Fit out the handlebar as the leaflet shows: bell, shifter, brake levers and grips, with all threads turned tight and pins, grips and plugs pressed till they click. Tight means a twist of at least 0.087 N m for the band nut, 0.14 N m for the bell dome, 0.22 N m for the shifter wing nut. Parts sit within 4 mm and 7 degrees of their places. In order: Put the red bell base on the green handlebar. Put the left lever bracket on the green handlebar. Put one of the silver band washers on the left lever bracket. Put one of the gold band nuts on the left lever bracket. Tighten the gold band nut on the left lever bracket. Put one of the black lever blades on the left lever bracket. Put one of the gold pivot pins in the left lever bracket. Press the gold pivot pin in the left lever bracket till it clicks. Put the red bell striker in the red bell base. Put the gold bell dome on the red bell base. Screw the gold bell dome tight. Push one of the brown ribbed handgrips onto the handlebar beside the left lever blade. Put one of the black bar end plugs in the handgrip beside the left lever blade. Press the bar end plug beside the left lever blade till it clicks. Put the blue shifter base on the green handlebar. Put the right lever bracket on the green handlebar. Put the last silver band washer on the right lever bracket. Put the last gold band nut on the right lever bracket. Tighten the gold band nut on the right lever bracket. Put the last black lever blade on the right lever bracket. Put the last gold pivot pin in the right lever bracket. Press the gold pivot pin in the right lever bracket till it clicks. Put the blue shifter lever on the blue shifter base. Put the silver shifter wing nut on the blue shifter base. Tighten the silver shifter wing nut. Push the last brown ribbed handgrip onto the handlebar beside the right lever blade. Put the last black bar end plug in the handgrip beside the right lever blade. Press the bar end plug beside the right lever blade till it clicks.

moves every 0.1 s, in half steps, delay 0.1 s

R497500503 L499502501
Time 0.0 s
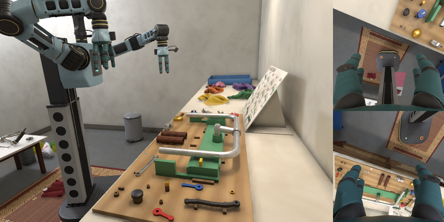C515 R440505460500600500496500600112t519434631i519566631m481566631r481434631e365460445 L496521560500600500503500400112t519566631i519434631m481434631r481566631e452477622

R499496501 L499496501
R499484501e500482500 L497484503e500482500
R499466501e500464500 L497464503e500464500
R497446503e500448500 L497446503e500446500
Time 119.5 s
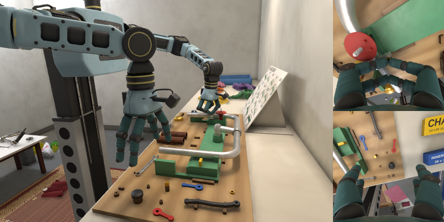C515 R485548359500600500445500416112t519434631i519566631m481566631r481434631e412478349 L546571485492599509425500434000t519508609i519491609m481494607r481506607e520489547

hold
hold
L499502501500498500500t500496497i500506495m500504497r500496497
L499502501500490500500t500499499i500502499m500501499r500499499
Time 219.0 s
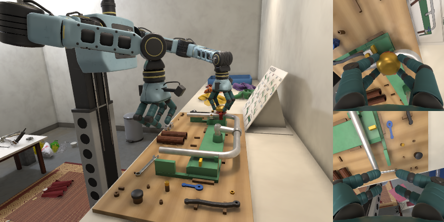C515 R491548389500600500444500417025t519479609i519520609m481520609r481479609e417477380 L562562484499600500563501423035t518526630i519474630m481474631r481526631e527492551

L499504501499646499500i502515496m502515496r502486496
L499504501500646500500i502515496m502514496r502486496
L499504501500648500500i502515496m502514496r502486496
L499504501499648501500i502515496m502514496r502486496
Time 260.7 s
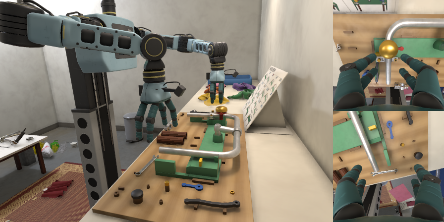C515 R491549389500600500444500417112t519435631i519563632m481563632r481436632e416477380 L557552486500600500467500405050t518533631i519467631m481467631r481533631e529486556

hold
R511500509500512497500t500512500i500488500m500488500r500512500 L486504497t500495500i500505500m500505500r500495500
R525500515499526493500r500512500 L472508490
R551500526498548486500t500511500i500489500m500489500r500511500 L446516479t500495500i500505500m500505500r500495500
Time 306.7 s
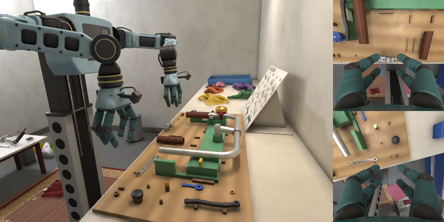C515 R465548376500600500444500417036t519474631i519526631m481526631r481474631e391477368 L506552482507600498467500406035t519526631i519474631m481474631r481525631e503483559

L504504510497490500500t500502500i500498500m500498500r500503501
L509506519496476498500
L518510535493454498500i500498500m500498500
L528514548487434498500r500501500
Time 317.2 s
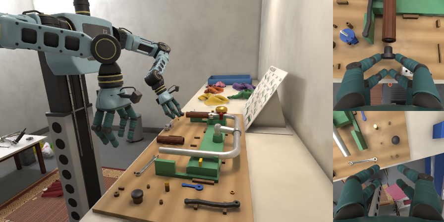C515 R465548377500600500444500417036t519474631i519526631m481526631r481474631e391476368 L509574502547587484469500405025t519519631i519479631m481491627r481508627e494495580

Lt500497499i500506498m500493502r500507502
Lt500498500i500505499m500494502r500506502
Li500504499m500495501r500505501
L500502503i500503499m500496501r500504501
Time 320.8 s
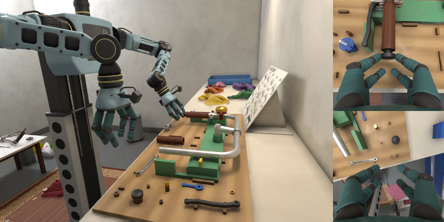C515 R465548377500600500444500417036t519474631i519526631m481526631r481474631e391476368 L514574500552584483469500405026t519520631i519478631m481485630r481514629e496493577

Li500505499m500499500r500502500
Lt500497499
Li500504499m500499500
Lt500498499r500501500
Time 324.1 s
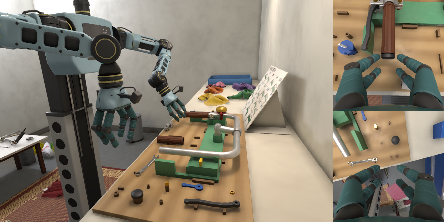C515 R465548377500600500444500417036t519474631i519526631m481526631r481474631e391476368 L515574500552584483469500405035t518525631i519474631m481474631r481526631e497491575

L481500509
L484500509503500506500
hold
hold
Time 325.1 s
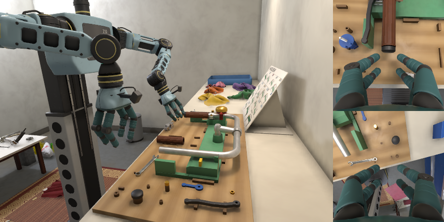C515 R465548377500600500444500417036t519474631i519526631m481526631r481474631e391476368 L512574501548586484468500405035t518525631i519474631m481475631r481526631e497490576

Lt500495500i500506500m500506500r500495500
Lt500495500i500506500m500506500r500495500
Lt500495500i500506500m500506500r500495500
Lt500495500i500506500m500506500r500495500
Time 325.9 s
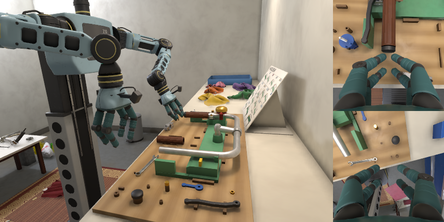C515 R465548377500600500444500417036t519474631i519526631m481526631r481474631e391476368 L512574501548586484468500405007t518512631i519489631m481489632r481513631e497490576

Lt500495500i500506500m500506500r500495500
Lt500495500r500495500
Lt500496500r500495500
Lt500496499i500507497m500507497r500494498
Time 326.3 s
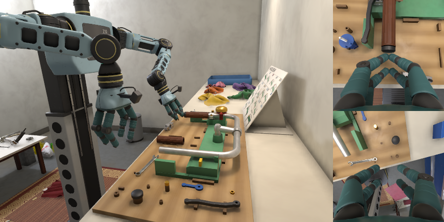C515 R465548377500600500444500417036t519474631i519526631m481526631r481474631e391476368 L512574501548586484468500405000t518507632i519493632m481494632r481508632e497490576

Lt500496498i500508497r500494497
Lt500496498r500494497
hold
Li500507497
hold
Lt500497498m500505497r500495498
L501502501i500506497
L503502500
L506500500
L509500498
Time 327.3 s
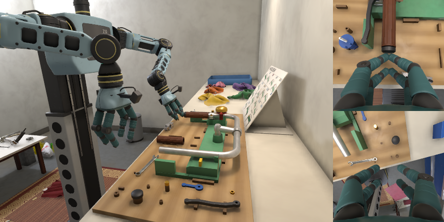C515 R465548377500600500444500417036t519474631i519526631m481526631r481474631e391476368 L513574501548586484468500405000t518507631i519495632m481495631r481507631e497490576

L511500498t500497499
L513500496t500492496i500513493m500513494r500488494
L513500496t500481489i500529481m500528481r500472482
L513500496t500472480i500540465m500540465r500460466
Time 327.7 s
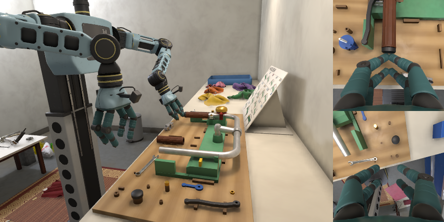C515 R465548377500600500444500417036t519474631i519526631m481526631r481474631e391476368 L513574501547587485468500405000t518506630i519495631m481496631r481507631e497490575

Lt500471480i500541464m500540464r500460465
Lm500540464r500460465
hold
Li500541463
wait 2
L510500496t500475483i500538467m500537468r500463469
L506500497t500481488i500532476m500530476r500470477
L500500500t500487492i500524484m500522484r500478485
L493500501t500493496i500515491m500513491r500487492
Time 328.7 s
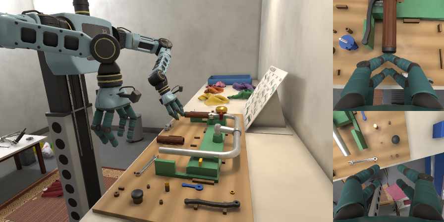C515 R465548377500600500444500417036t519474631i519526631m481526631r481474631e391476368 L513574501547587485469500405000t518505629i519495631m481497630r481506630e497490575

L491500502t500499499i500505497m500504497r500497497
L487502504t500501500i500502498m500501499r500499499
Li500502499m500501499r500499499
hold
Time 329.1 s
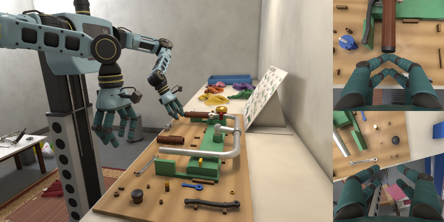C515 R465549376500600500444500417036t519474631i519526631m481526631r481474631e391476368 L512574501548586484468500405000t518507630i519494630m481495630r481508630e497490576

Lt500503501i500497501m500497501r500503501
hold
hold
Lt500500501i500500501m500500501r500500501
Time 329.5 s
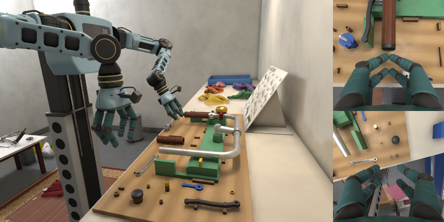C515 R465548377500600500444500417036t519474631i519526631m481526631r481474631e391476368 L512574501548586484468500405002t518510630i519492631m481493630r481510630e497490576

Li500501500
Lt500498500i500502500m500502500r500498500
Lt500496500r500497500
Li500502500r500496500
Lt500497500m500501500
Lt500490494i500518490m500516491r500484491
Lt501479486i500534476m500532477r500469478
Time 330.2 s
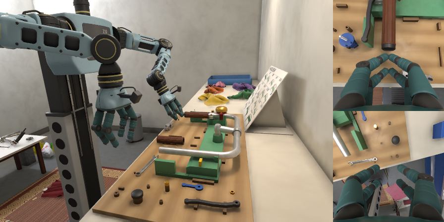C515 R465548377500600500444500417036t519474631i519526631m481526631r481474631e391476368 L512574501548586484468500405000t518507631i519493632m481493631r481507631e497490576

Lt501476484i500536471m500536472r500466473
Lt500483490i500528481m500527482r500475483
L499500501t500490494i500519488m500518489r500484490
L497492503t500497498i500510495m500509496r500493496
L497480503501500504500t500502500i500502498m500501499r500500499
L500458500504502516500r500500499e511444498
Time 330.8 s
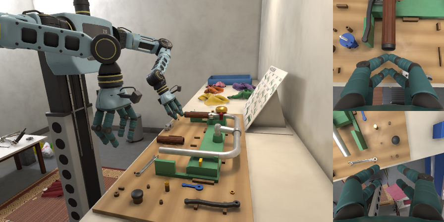C515 R465548377500600500444500417036t519474631i519526631m481526631r481474631e391476368 L511573501548586484468500405000t519507630i519495630m481495630r481507630e497490576

L500440494509502530500m500501499e530378465
L498434489514504544500i500502499e533294405
L505438493515500543500e512256359
L513454505513494529500r500498499e493304379
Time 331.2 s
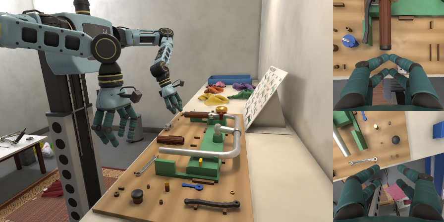C515 R465548377500600500444500417036t519474631i519526631m481526631r481474631e391476368 L510565499532594487465499406000t518508630i519494630m481494630r481508630e501475572

L518468511m500502499e482380424
Li500503499
hold
Lt500498500r500497499
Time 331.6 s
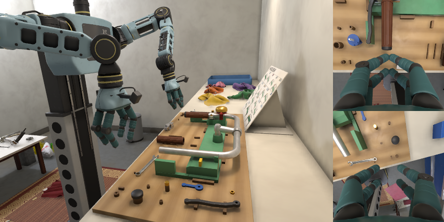C515 R465548377500600500444500417036t519474631i519526631m481526631r481474631e391476368 L512560500524597492468500405000t518508630i519494630m481494630r481508630e500451557

hold
Lm500503499
hold
Lt500500501i500499501m500499501r500501501
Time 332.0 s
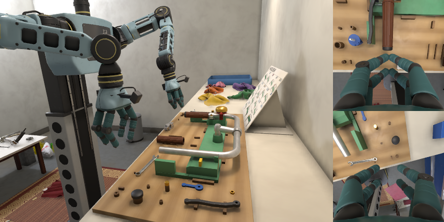C515 R465548377500600500444500417036t519474631i519526631m481526631r481474631e391476368 L512560500524597492468500405000t518508630i519494630m481495630r481508630e500451556

hold
Lt500499500r500500501
Lr500498501
Lm500501501
Lt500502500i500500499m500499500r500501500
Lt500490494i500517490m500517490r500484490
Lt500479486i500532476m500532476r500468477
Lt500477484i500534472m500534472r500466473
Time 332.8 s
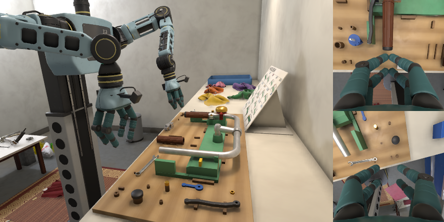C515 R465548377500600500444500417036t519474631i519526631m481526631r481474631e391476368 L512560501524597492468500405000t518507630i519494630m481495630r481507630e500451556

Lt500484490i500526482m500526482r500474482
L498510504499500493500t500491495i500517490m500517490r500483490
L494526508495500480500t500497499i500508496m500507496r500493496e510530505
L497516506498500489500t500503501i500499500m500499500r500501500
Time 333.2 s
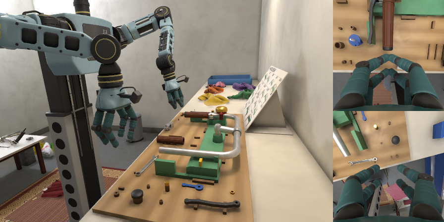C515 R465548377500600500444500417036t519474631i519526631m481526631r481474631e391476368 L512561501526596492468501405000t518506629i519496629m481496629r481506630e500451556

L500494500500500506500m500499500
L502482496501500513500r500500499
Lt500498499i500504498m500504498r500496498
Lt500486492i500521486m500521486r500479487
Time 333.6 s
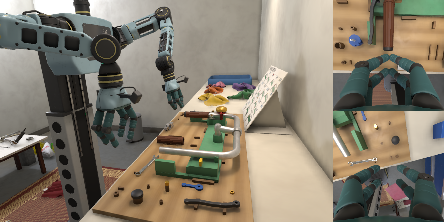C515 R465548377500600500444500417036t519474631i519526631m481526631r481474631e391476368 L512561501526596492469500405000t518509630i519494630m481494630r481508630e500452556

Lt500476484i500533472m500533472r500467473
Lt500479486i500530475m500530475r500469475
Lt500486491i500522484m500522484r500477484
Lt500493496i500513491m500514491r500486491
Lt500499499i500504497m500505497r500495497
Lt500504502i500495502m500496501r500504501
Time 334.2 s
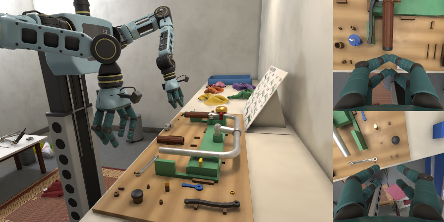C515 R465548377500600500444500417036t519474631i519526631m481526631r481474631e391476368 L512560500524597492468500405000t518507628i519496627m481496628r481506628e500451556

Lt500504502m500496501r500504501
hold
Lt500492496i500512494m500512494r500488494
Lt500479488i500528480m500528481r500472481
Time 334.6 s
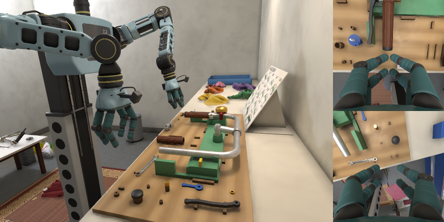C515 R465548377500600500444500417036t519474631i519526631m481526631r481474631e391476368 L512560500524597492468500405002t518511629i519493629m481492629r481510629e500451556

Lt500474482i500535468m500535469r500464470
Lt500480487i500528476m500529476r500471477
Lt500486492i500521485m500521485r500479485
Lt500492496i500512492m500513492r500487492
Lt500499500i500504498m500504498r500496498
Lt500505502i500495502m500495502r500505502
Lt500505502m500495502r500505502
Li500496502
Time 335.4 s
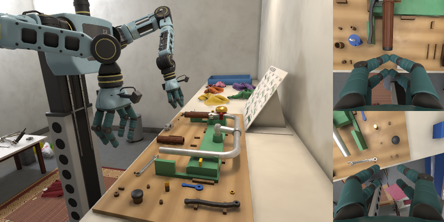C515 R465548377500600500444500417036t519474631i519526631m481526631r481474631e391476368 L512560500524597492468500405000t518510628i519494628m481493628r481509628e500451556

Lt500492496i500511494m500511494r500488494
Lt500479489i500528481m500528481r500471482
Lt500473482i500536469m500536469r500463470
Lt500479488i500529478m500529478r500471478
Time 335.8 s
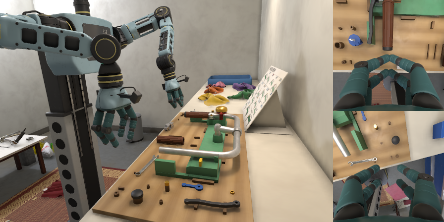C515 R465548377500600500444500417036t519474631i519526631m481526631r481474631e391476368 L512560500524597492468500405000t518507627i519497626m481496627r481505627e500451556

Lt500486492i500521485m500522485r500479485
Lt500492496i500513492m500514492r500487492
Lt500498500i500504498m500505498r500496498
Lt500504503i500495503m500495503r500505503
Lt500504502m500495502r500505502
hold
Lt500492496i500512494m500512494r500488494
Lt500479488i500528480m500529480r500471481
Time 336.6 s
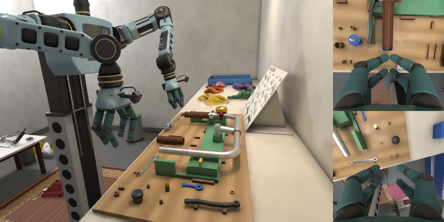C515 R465548377500600500444500417036t519474631i519526631m481526631r481474631e391476368 L512560500524597492468500405002t518511630i519493629m481491629r481511629e500451556

Lt500473482i500535468m500536469r500463470
Lt500480487i500528476m500529477r500470477
Lt500486492i500520485m500522485r500478485
Lt501492496i500512492m500514492r500486492
Lt501498500i500503498m500505498r500495498
Lt500505502i500495502m500495502r500505502
Li500495502
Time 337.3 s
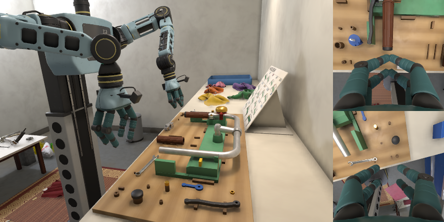C515 R465548377500600500444500417036t519474631i519526631m481526631r481474631e391476368 L512560500524597492468500405000t519507628i519496627m481495627r481506627e500451556

hold
Lt500492496i500511494m500512494r500488494
Lt500479489i500528481m500528481r500471481
Lt500473482i500536469m500535469r500464470
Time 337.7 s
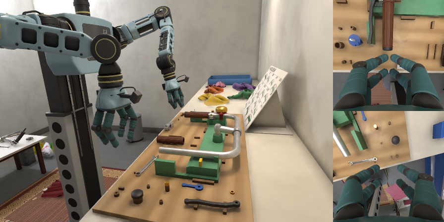C515 R465548377500600500444500417036t519474631i519526631m481526631r481474631e391476368 L512560500524597492468500405000t518510628i519494627m481494628r481508628e500451556

Lt500479488i500529478m500529477r500471478
Lt500486492i500521485m500521485r500479485
Lt500492496i500513492m500513492r500487492
Lt500498500i500504498m500504498r500496498
Lt500504503i500495503m500495503r500505503
Li500495503m500495502r500505502
Li500496502
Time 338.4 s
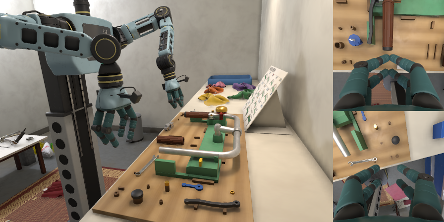C515 R465548377500600500444500417036t519474631i519526631m481526631r481474631e391476368 L512560500524597492468500405000t518510629i519495628m481493628r481508628e500451556

Lt500493496i500510495m500510495r500490495
Lt501480488i500527482m500527482r500473482
Lt501473481i500535468m500537469r500463469
Lt500479486i500529476m500530476r500470477
